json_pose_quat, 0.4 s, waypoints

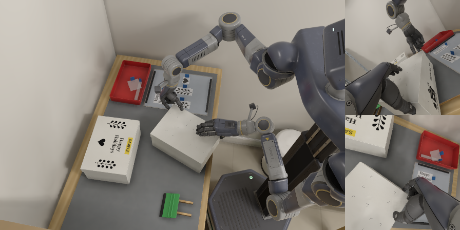R 416 -338 136, -40 47 -79, 58 -54 -61, 42, tips 15 8 124, 15 87 125, 7 44 74, -10 40 66, -22 39 60. L 294 -183 138, 43 -16 -89, -83 32 -46, 96, tips 16 13 122, 21 -106 124, 4 -106 125, -12 -107 122, -28 -103 103. Base. Camera 587 380 1209, -12 -53 -84, -98 21 1
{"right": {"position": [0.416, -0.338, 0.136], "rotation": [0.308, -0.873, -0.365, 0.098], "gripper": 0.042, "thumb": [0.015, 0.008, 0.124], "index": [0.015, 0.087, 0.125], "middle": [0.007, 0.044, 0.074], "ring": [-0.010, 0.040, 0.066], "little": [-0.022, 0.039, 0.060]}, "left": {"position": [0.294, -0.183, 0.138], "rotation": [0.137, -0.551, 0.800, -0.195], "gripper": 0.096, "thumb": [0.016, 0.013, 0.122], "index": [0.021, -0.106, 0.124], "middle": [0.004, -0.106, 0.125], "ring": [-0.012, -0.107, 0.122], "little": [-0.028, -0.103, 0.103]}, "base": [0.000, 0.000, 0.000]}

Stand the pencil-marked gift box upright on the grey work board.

{"right": {"position": [0.412, -0.339, 0.128], "rotation": [0.310, -0.872, -0.366, 0.101], "gripper": 0.038, "index": [0.016, 0.079, 0.125], "ring": [-0.010, 0.041, 0.065], "little": [-0.021, 0.039, 0.059]}, "left": {"position": [0.293, -0.186, 0.132], "rotation": [0.136, -0.553, 0.798, -0.199], "thumb": [0.018, 0.009, 0.123], "index": [0.021, -0.105, 0.125], "little": [-0.028, -0.104, 0.103]}}
